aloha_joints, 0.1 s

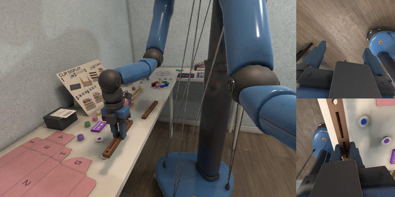R joints -42 26 70 0 -95 -11, 462 125 96, 1 0 -100, 80 -60 0, 23. L joints 64 27 77 0 -104 -64, 307 677 146, 0 0 -100, 0 -100 0, 94. Torso joints 773. Base. Camera 497 627 473, -28 -86 -43, -94 34 -7
[1.113, 0.469, 1.341, 0.000, -1.811, -1.113, 1.00, -0.728, 0.448, 1.216, 0.000, -1.657, -0.196, 0.25, 0.773, 0.000, 0.000, 0.000]

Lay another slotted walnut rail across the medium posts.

[1.113, 0.469, 1.341, 0.000, -1.810, -1.113, 1.00, -0.728, 0.459, 1.322, 0.000, -1.779, -0.196, 0.13, 0.773, 0.000, 0.000, 0.000]
